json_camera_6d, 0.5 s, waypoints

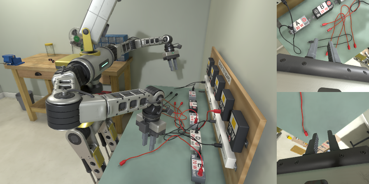R 39 208 671, -7 93 36, 68 31 -66, 27. L 252 -164 1203, 25 97 6, -86 25 -44, 27. Base. Camera 1474, -3 -90 -44
{"right": {"position": [0.039, 0.208, 0.671], "rotation": [0.728, -0.201, 0.656, 0.683, 0.305, -0.664], "gripper": 0.027}, "left": {"position": [0.252, -0.164, 1.203], "rotation": [0.443, -0.058, -0.895, -0.862, 0.246, -0.443], "gripper": 0.027}, "base": [0.000, 0.000, 0.000]}

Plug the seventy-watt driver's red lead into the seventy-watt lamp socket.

{"right": {"position": [-0.030, 0.220, 0.731], "rotation": [0.602, 0.198, 0.773, 0.717, 0.292, -0.633], "gripper": 0.027}, "left": {"position": [0.252, -0.164, 1.203], "rotation": [0.442, -0.059, -0.895, -0.862, 0.246, -0.442], "gripper": 0.027}, "base": [0.000, 0.000, 0.000]}
